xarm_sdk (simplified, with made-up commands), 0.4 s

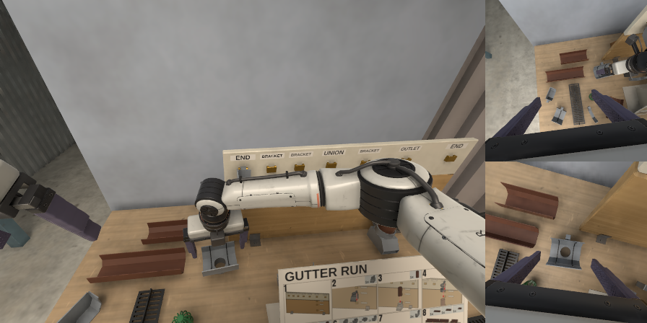R 510 23 132, 21 2 -98, 10 -99 0, 128. L 389 280 392, 34 0 -94, 0 -100 0, 128. Base. Camera 159 -10 660, 83 -9 -54, -11 -99 0
right.set_servo_cartesian([510.3, 22.9, 131.7, 179.9, -11.9, 5.9])
right.set_gripper_position(848)
left.set_servo_cartesian([388.5, 279.8, 392.1, 179.9, -20.0, 0.0])
left.set_gripper_position(850)
base.move(0.0, 0.0, 0.0)

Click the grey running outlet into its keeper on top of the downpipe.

right.set_servo_cartesian([514.3, 23.1, 115.1, 180.0, -12.1, 5.9])
right.set_gripper_position(850)
left.set_servo_cartesian([388.6, 280.0, 392.1, 179.9, -20.0, 0.0])
